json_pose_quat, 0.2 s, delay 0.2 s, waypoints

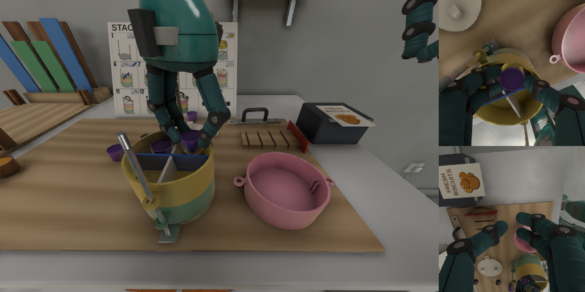R 404 -249 224, 1 0 -100, -100 2 -1, 10, tips 0 -14 146, 12 14 147, -12 13 147. L 378 42 115, 0 0 -100, -53 -85 0, 26, tips 0 24 145, 12 -21 146, -12 -18 146. Base. Head 0 37. Camera 195 0 232, 80 0 -60, 0 -100 0
{"right": {"position": [0.404, -0.249, 0.224], "rotation": [0.002, -0.699, 0.716, -0.003], "gripper": 0.010, "thumb": [0.000, -0.014, 0.146], "index": [0.012, 0.014, 0.147], "middle": [-0.012, 0.013, 0.147]}, "left": {"position": [0.378, 0.042, 0.115], "rotation": [0.001, -0.961, 0.277, -0.001], "gripper": 0.026, "thumb": [0.000, 0.024, 0.145], "index": [0.012, -0.021, 0.146], "middle": [-0.012, -0.018, 0.146]}, "base": [0.000, 0.000, 0.000], "head": [-0.001, 0.649]}

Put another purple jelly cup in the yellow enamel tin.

{"right": {"position": [0.404, -0.249, 0.223], "index": [0.012, 0.013, 0.147]}, "left": {"position": [0.378, 0.042, 0.116], "rotation": [-0.001, -0.959, 0.282, -0.001], "gripper": 0.029, "thumb": [0.000, 0.025, 0.145], "index": [0.012, -0.024, 0.146], "middle": [-0.012, -0.021, 0.147]}, "base": [-0.001, 0.000, 0.000], "head": [-0.002, 0.642]}
